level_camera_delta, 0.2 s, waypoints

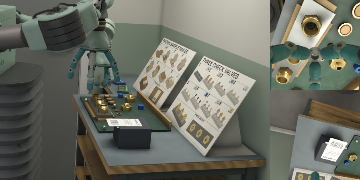R -104 316 1317, 0 100 0, 0 0 100, 142, tips 0 -82 147, 71 41 147, -71 41 147. L -105 470 1844, 1 100 0, 27 0 96, 18, tips 0 17 132, 15 -8 132, -14 -8 133. Base. Camera 572, 2 25 97, 100 -7 0

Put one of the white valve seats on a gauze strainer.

R500500500500500500500 L477515514500500501485t500497498i497501498m504502498 B500500500
